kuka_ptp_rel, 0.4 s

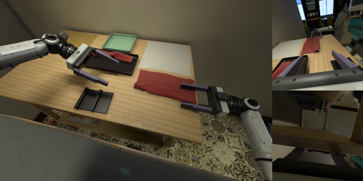R joints 19 28 -10 74 120 -89 -90, 455 -130 18, -1 100 0, -100 -1 1, 97. L joints 70 71 -82 89 -28 68 -94, 452 216 80, 1 -91 -41, -100 -1 -1, 126. Torso joints 314. Base. Head 14 54. Camera 140 18 423, 56 14 -81, 25 -97 0

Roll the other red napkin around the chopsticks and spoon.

R: PTP_REL {A1 -0.65, A2 -1.98, A3 -1.04, A4 2.19, A5 -1.67, A6 2.72, A7 0.88}
R: GRIP(94.5)
